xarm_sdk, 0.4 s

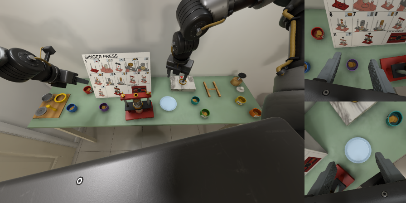R 479 -227 247, 13 -10 -99, -61 -79 0, 74. L 529 256 277, 48 -22 -85, -42 -91 0, 53. Base. Camera 117 -14 648, 51 -11 -85, -21 -98 0
right.set_servo_cartesian([479.1, -227.1, 246.8, -180.0, -9.5, -37.6])
right.set_gripper_position(569)
left.set_servo_cartesian([529.0, 255.8, 277.5, -180.0, -32.0, -25.0])
left.set_gripper_position(410)
base.move(0.0, 0.0, 0.0)

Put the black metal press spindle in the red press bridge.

right.set_servo_cartesian([488.9, -328.7, 242.5, -180.1, -13.1, -38.1])
left.set_servo_cartesian([528.9, 255.5, 277.8, -179.9, -32.0, -25.0])
base.move(-0.1, 0.0, 0.0)
